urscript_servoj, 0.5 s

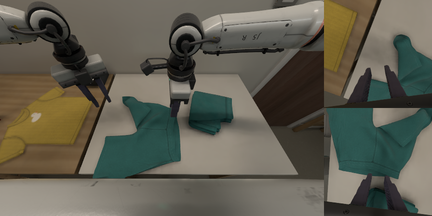R joints 104 22 -98 107 -79 83 -7, 392 -44 932, 1 1 -100, 100 1 1, 33. L joints 115 51 -113 110 -76 82 -94, 426 237 942, -1 0 -100, 52 -85 0, 36. Torso joints 332. Base. Head 0 54. Camera 143 0 1291, 58 0 -81, 0 -100 0
servoj([1.8078, 0.3894, -1.7191, 1.8738, -1.3818, 1.4420, -0.1209]) # right
rq_move(189) # right
servoj([2.0098, 0.8939, -1.9735, 1.9286, -1.3262, 1.4302, -1.6335]) # left
rq_move(184) # left
set_torso([0.332])
set_base([0.000, 0.000, 0.0000])
set_head([0.0010, 0.9496])

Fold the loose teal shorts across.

servoj([1.7872, 0.3456, -1.7253, 1.7098, -1.3796, 1.4677, -0.2395]) # right
rq_move(183) # right
servoj([1.9887, 0.7898, -2.0064, 1.7326, -1.2955, 1.4016, -1.4216]) # left
set_head([0.0023, 0.9491])
